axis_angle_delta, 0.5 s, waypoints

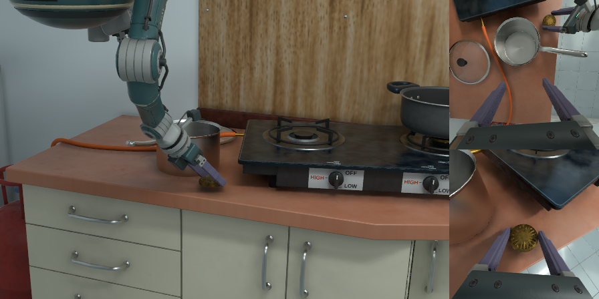R 151 -270 31, 61 -35 -71, -50 -87 0, 61. L 245 -24 263, 7 -19 -98, -99 -13 -4, 80. Camera -1173 -768 545, 90 32 -30, 34 -94 2

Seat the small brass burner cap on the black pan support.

right position: 1.9 -1.2 10.2; rotation: -0.71 -0.68 0.18 0.2; gripper: 5.1
left position: 0.0 0.0 0.0
